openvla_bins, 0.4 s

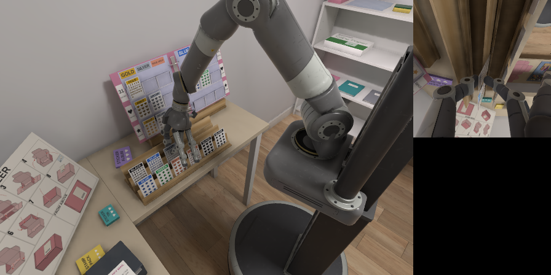R -146 40 977, -25 85 46, 67 49 -56, 7, tips 0 -16 176, 30 125 157, 0 14 178, -30 125 157. Base. Camera 1558, -3 -73 -68

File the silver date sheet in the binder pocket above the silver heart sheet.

127 123 124 128 128 128 0 128 132 128 128 128 128 128 126 128 128 128 128 128 128 128
